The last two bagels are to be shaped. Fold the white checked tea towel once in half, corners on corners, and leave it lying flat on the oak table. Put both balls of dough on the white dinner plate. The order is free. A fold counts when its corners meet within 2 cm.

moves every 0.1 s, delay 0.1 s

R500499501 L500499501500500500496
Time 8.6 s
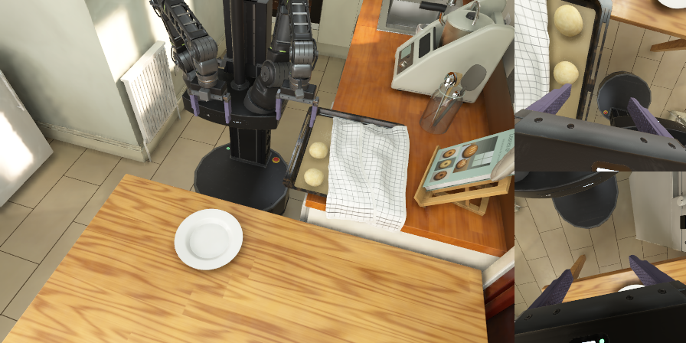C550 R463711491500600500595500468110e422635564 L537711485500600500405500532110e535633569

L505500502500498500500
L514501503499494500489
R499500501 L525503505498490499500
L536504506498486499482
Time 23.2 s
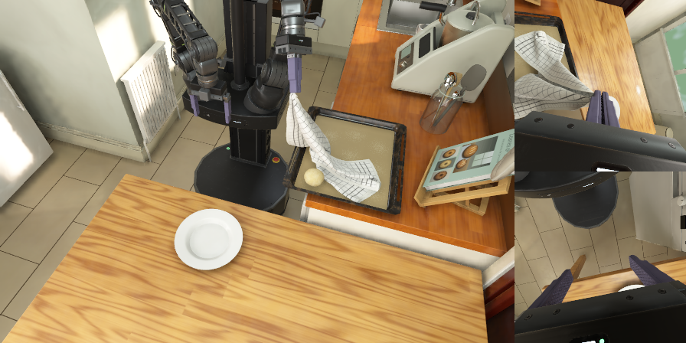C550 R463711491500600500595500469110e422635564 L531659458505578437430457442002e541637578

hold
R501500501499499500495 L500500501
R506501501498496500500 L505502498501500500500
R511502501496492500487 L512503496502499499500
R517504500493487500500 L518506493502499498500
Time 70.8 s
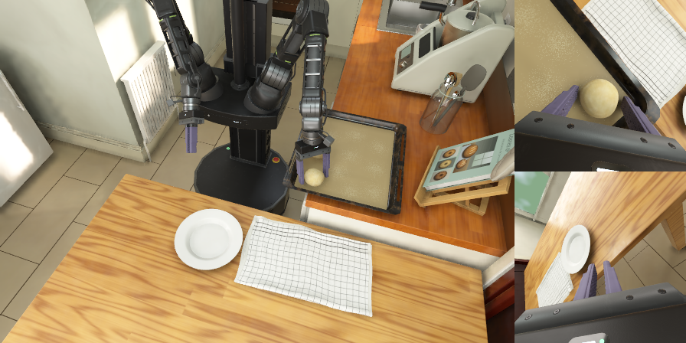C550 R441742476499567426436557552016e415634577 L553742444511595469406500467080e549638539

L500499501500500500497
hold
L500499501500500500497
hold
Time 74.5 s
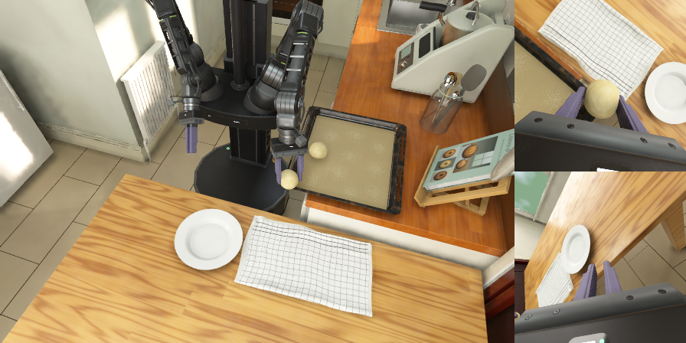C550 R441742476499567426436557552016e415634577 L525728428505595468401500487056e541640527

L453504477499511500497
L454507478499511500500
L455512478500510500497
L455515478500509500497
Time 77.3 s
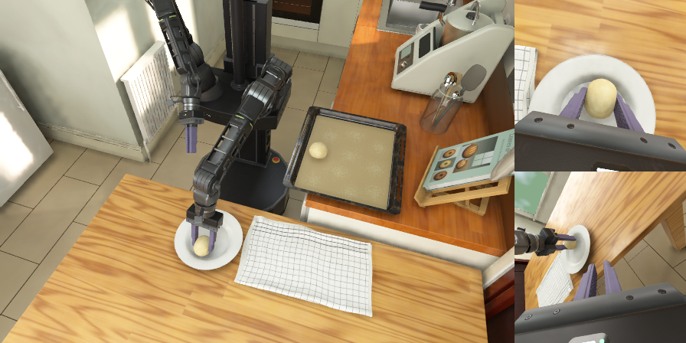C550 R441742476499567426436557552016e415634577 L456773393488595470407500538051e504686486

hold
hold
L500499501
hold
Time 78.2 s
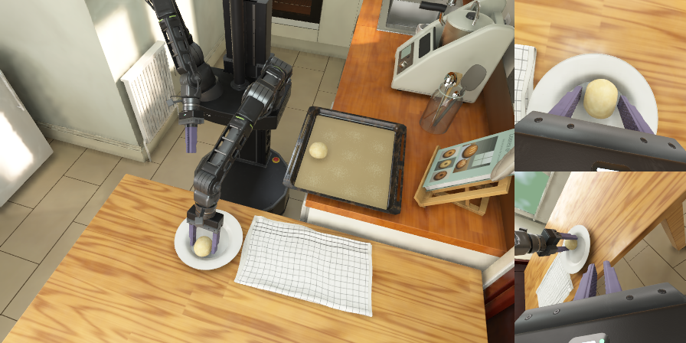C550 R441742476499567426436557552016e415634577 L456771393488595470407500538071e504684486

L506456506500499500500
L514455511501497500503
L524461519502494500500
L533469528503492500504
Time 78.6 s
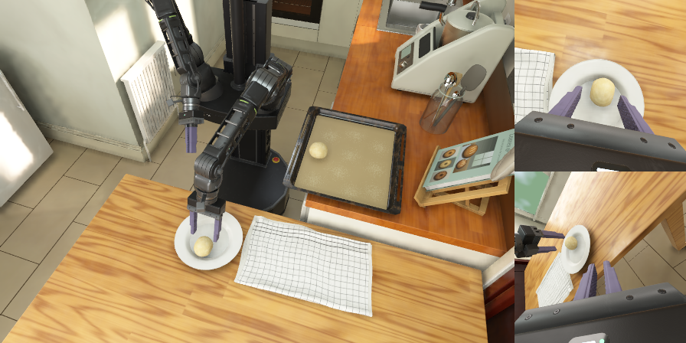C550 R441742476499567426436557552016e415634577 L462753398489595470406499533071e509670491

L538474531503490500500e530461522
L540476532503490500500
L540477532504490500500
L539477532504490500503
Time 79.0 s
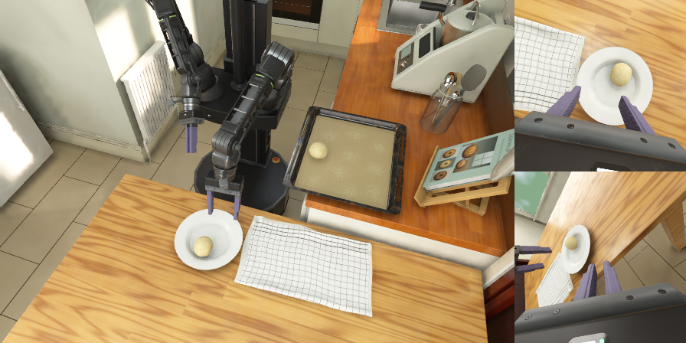C550 R441742476499567426436557552016e415633577 L479742411492596472402498519075e522654502

L540478532504490500500
L540479532504490500500
L541481533504489500500
L541483533504489499503
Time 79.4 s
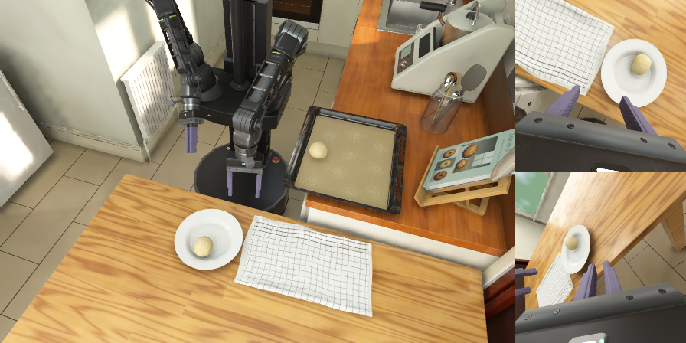C550 R441742476499567426436557552016e415633577 L496733425496597476400496504078e533644516

L542485534503489499500
L543488534504489500500
L543491535504489500500
L543494535504489500500
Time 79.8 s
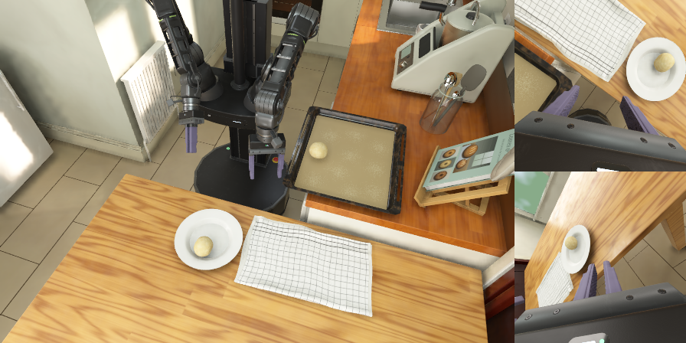C550 R441742476499567426436557552016e415633577 L514727440499598479401497487081e542638531

L543496535504489500500
L543497535504489500503
L543498536504489500500
L542498535504489500504
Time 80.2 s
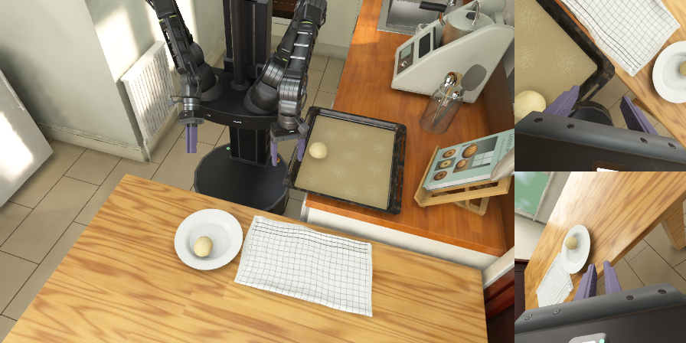C550 R441742476499567426436557552016e415633577 L536726457502599485405497469085e549637545

L542498535504489500500
L542498535503489499500
L542497534503489499500
L539497532504490500500
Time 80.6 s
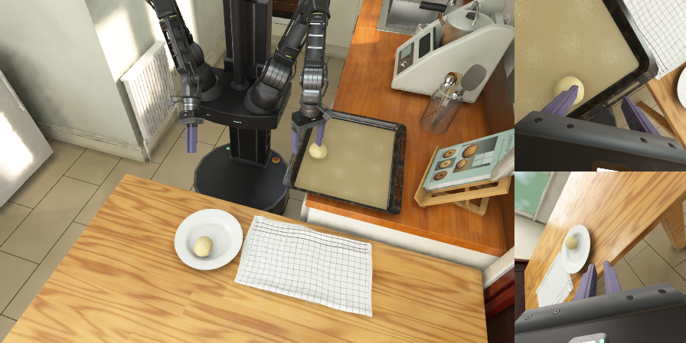C550 R441742476499567426436557552016e415633577 L552726470504599489411499455085e553637559

L529498524503492500500
L518499516502495500500
L509499508
hold
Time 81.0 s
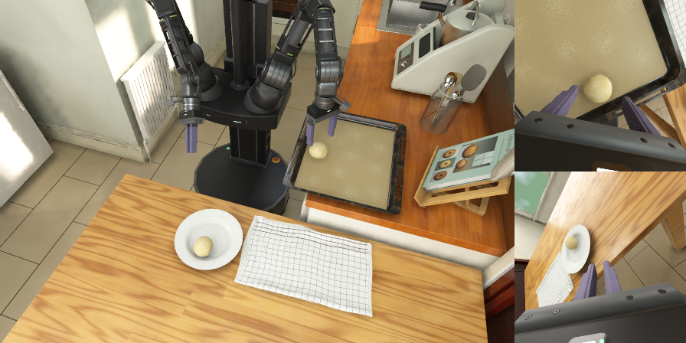C550 R441742476499567426436557552016e415633577 L561725477504600492415499448085e553638564

hold
hold
hold
L499511501
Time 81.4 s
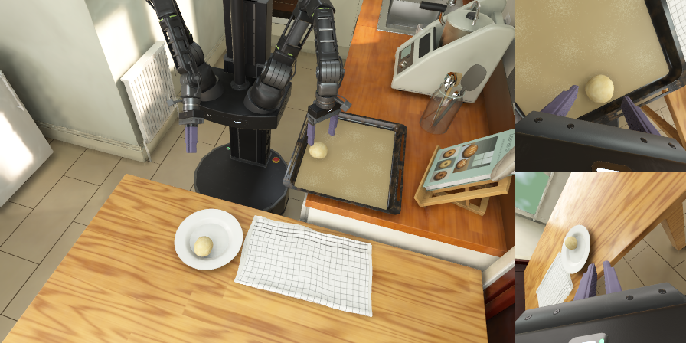C550 R441742476499567426436557552016e415633577 L561725477504600493415500448085e553638564

L499522501
L499528500
L499529500
L499526501
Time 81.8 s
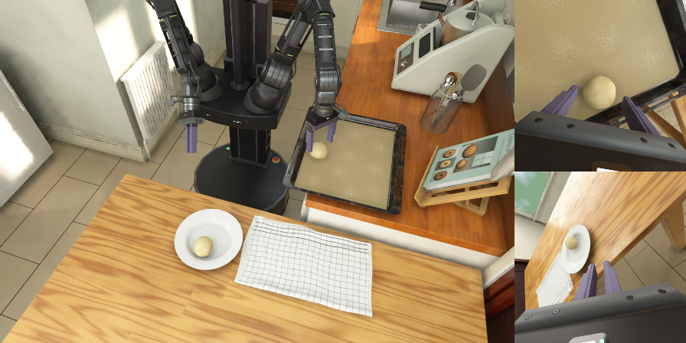C550 R441742476499567426436557552016e415633577 L561737477504600493414500448085e553637560

L500521501
L500511501
hold
L499499501
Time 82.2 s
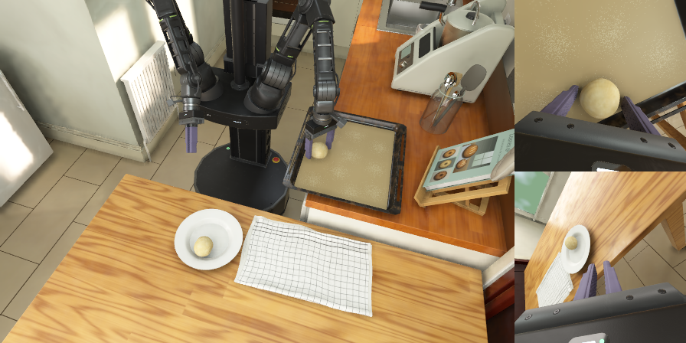C550 R441742476499567426436557552016e415633577 L561743477504600493415500448085e553637557

L499499501500499500497
L499499500500499500496
hold
hold
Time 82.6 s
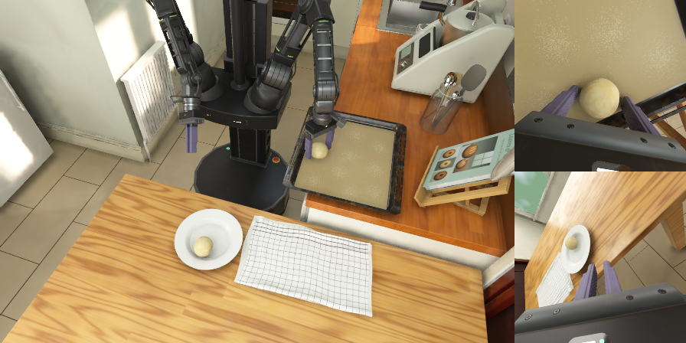C550 R441742476499567426436557552016e415633577 L561743477504600493415500447081e553637557

L500499501500500500497
hold
L500500501500500500497
hold
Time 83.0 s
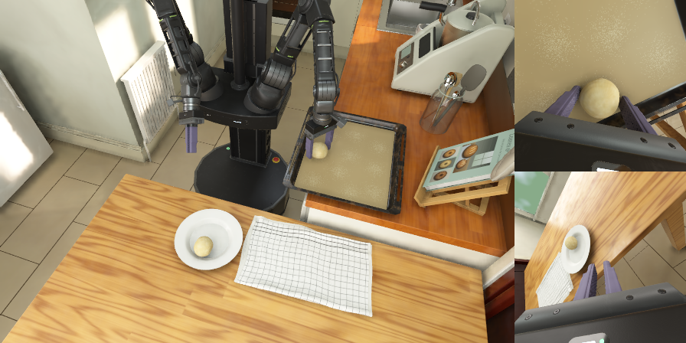C550 R441742476499567426436557552016e415633577 L561743477504600493415500447075e553637557

L499499501500500499497
hold
L499499501499500500497
hold
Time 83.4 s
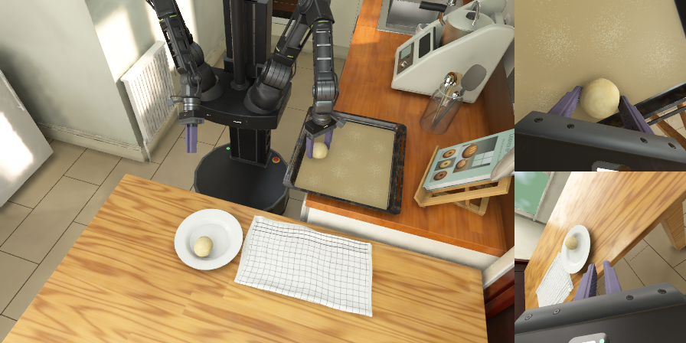C550 R441742476499567426436557552016e415633577 L561743477505600492415500447069e553637558

L500499501500500500497
hold
L499500501500501500497
hold
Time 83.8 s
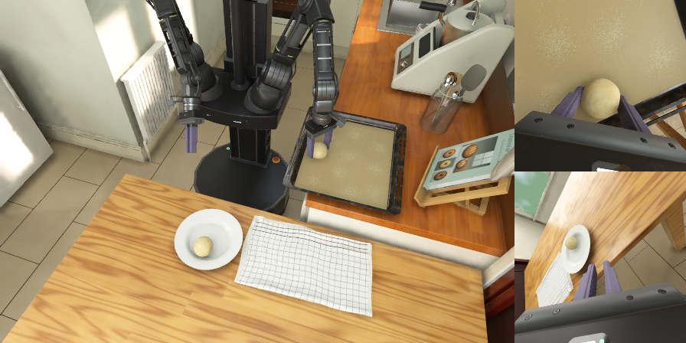C550 R441742476499567426436557552016e415633577 L561743477505600492415500448063e553637558

L500499501500500500500
hold
L500499500500500500497
L499500500500500500496
L499500501
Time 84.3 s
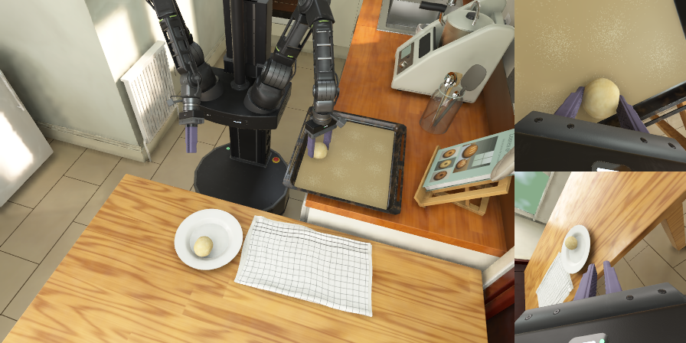C550 R441742476499567426436557552016e415633577 L561743477504600492415500448060e553637557

L499497501
L500485501
L498472499
L488468492500503500500
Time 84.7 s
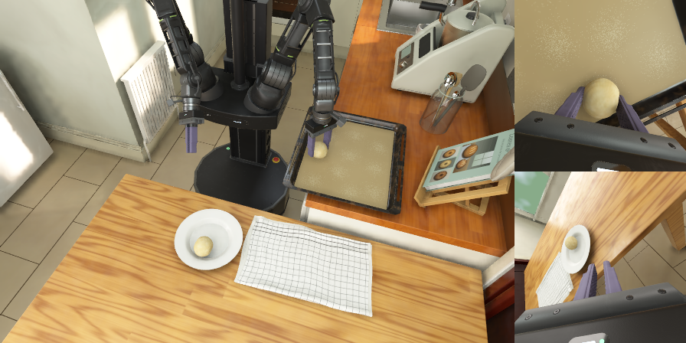C550 R441742476499567426436557552016e415633577 L561739477504600493415500448060e553637560

L475471485500507500500
L465482478500510500500
L460493473500511500500
L457499472500511500500
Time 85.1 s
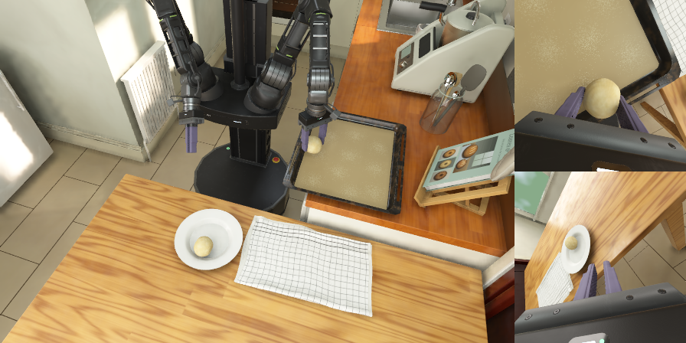C550 R441742476499567426436557552016e415633577 L549729469504600492409500458060e552637553

L457500472500512500500
L457499472499512500500
L457500472499512500500
L457502472500512501500
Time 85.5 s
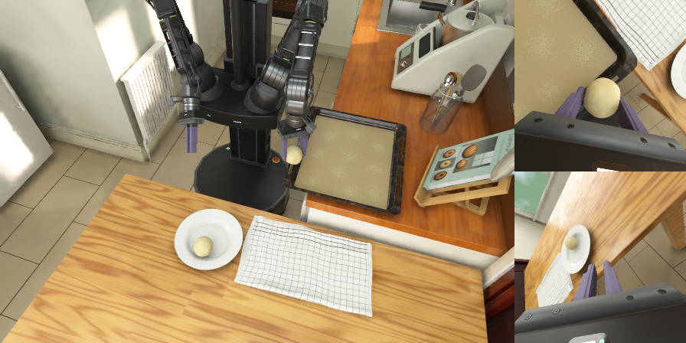C550 R441742476499567426436557552016e415633577 L528729455503600492403501477060e547637539

L457504472500512501500
L458507473499512500497
L459510474499512500496
L460514474499511500509
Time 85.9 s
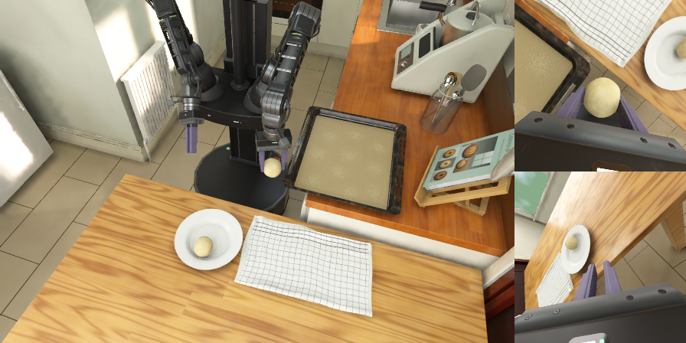C550 R441742476499567426436557552016e415633577 L510733442501600492400501495060e538641523

L460517474499510501500
L461519474499510501500
L462521475499511500497
L462522475499511500497
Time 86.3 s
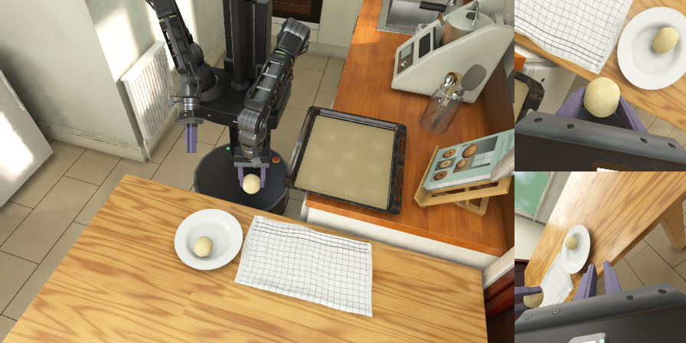C550 R441742476499567426436557552016e415633577 L494740432499600493400500509059e528649508

L463523475498510501500
L463523475498510501500
L463522475499511500496
L464522476499510500500
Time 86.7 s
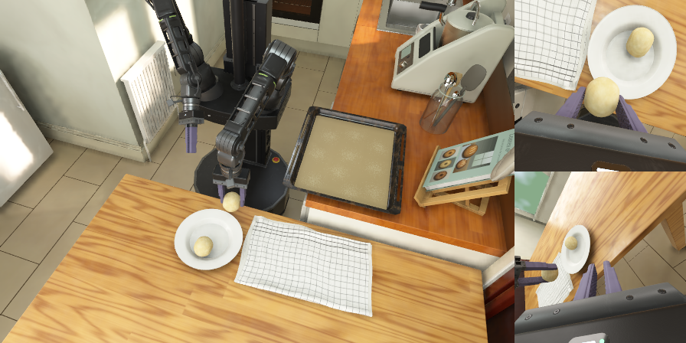C550 R441742476499567426436557552016e415633577 L475752419498600492404500527056e516662496

L467520478499509500500
L475515483499507500500
L484509489499505501500
L493503495
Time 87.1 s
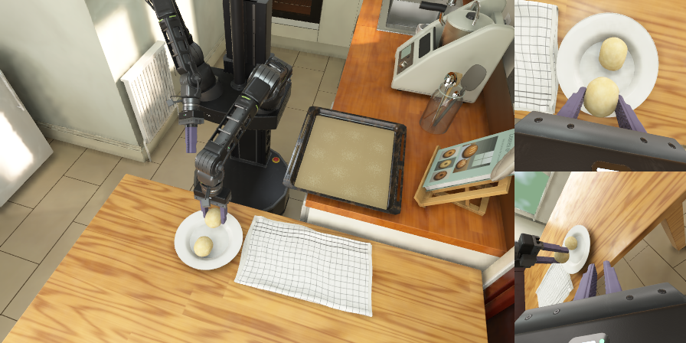C550 R441742476499567426436557552016e415633577 L464759412497600493407500538055e507675489

hold
L501498500499500500500
hold
hold
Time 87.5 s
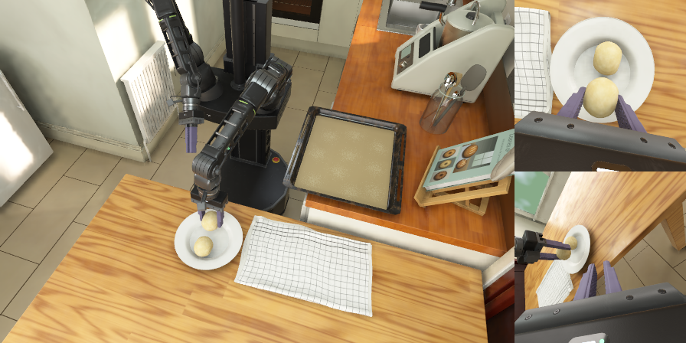C550 R441742476499567426436557552016e415633577 L463760411497600492407500538055e506676489

L500499501
L500504501
L500512502
L501519502
L501522502
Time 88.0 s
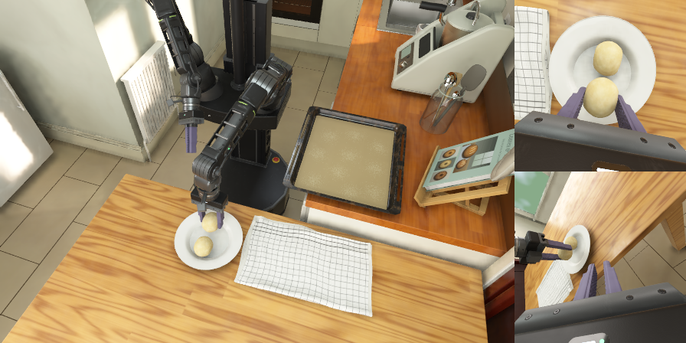C550 R441742476499567426436557552016e415633577 L463765411497600492407500538055e506677488

L501521502
L501518502
L501513502500500500520
hold
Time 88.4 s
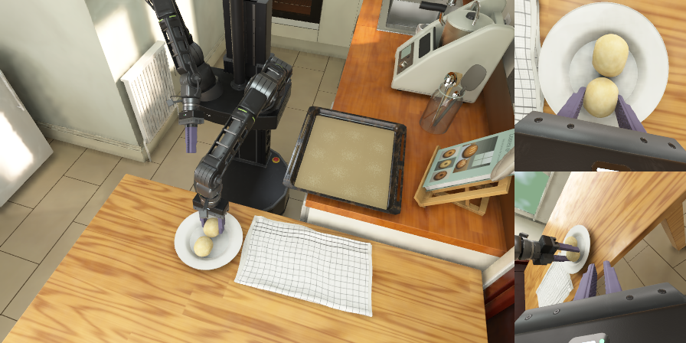C550 R441742476499567426436557552016e415633577 L464773412497600492407500538055e506680487

hold
hold
hold
hold
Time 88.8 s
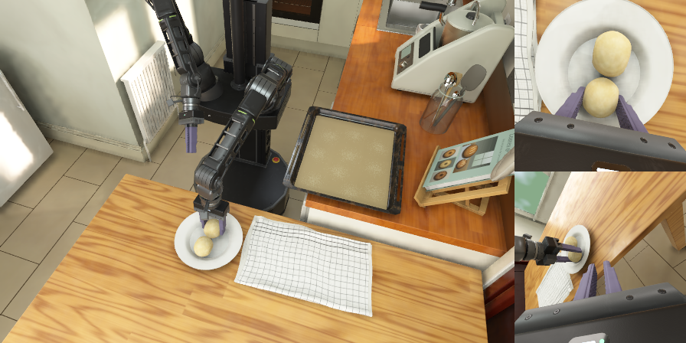C550 R441742476499567426436557552016e415633577 L464773412497600492407500538068e506680487

hold
hold
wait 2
L500485501
L500469501
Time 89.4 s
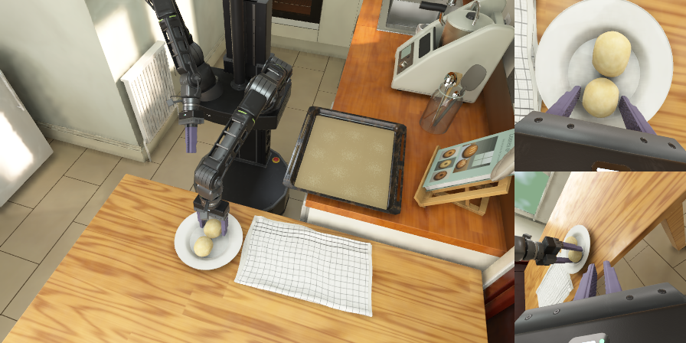C550 R441742476499567426436557552016e415633577 L464771412497600492407500538075e506679488

L502457504
L504452509
L506451517
L509454524
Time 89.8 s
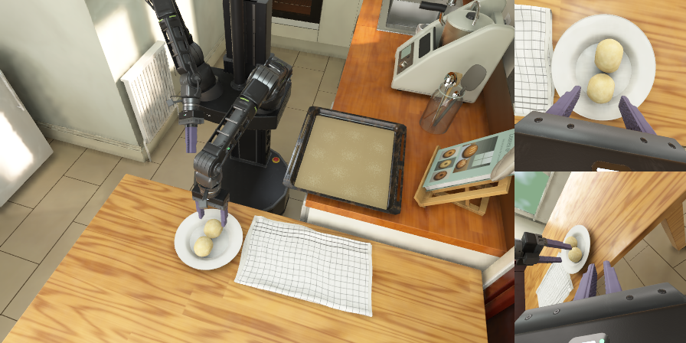C550 R441742476499567426436557552016e415633577 L465751415496600492407500538075e510667493

L511456527
L511458527
L509467523
L506477517
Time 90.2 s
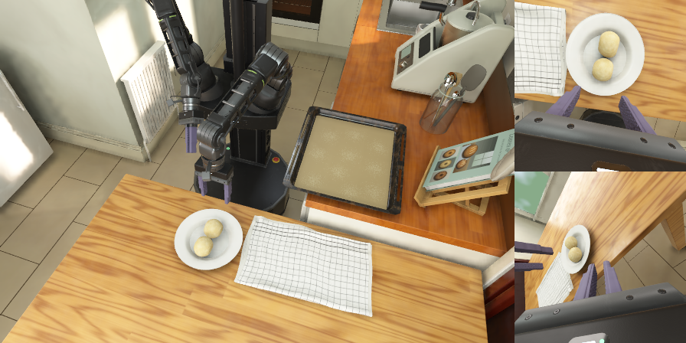C550 R441742476499567426436557552016e415633577 L469734426496600491407500538075e517654502

L503488509
hold
L501499501
hold
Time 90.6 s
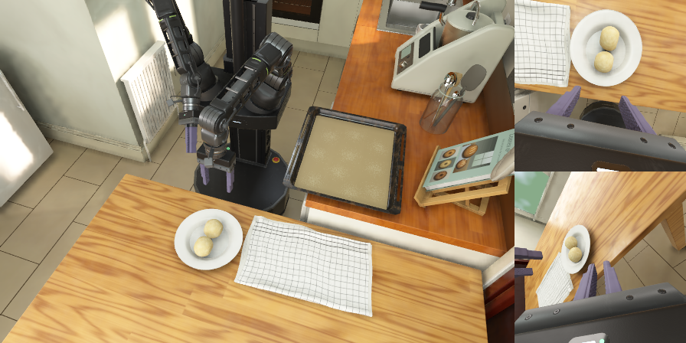C550 R441742476499567426436557552016e415633577 L470731428497600492407500538075e518652504

hold
hold
hold
hold
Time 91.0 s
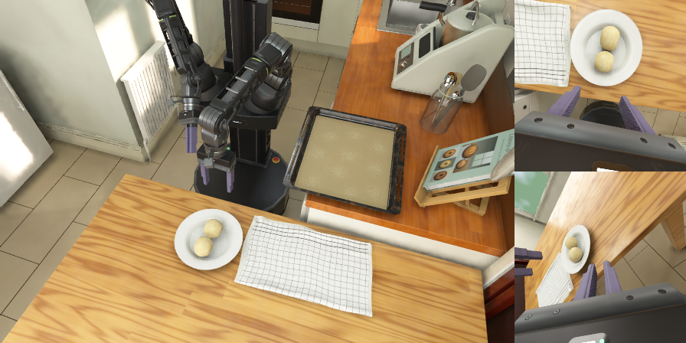C550 R441742476499567426436557552016e415633577 L470731428497600492407500538075e518652504

hold
hold
hold
hold
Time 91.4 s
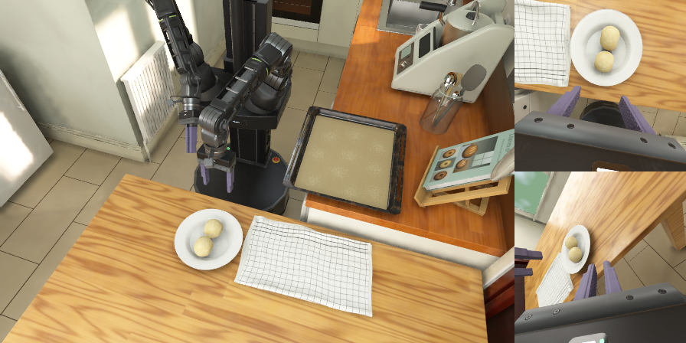C550 R441742476499567426436557552016e415633577 L470731428497600492407500538075e518652504

done
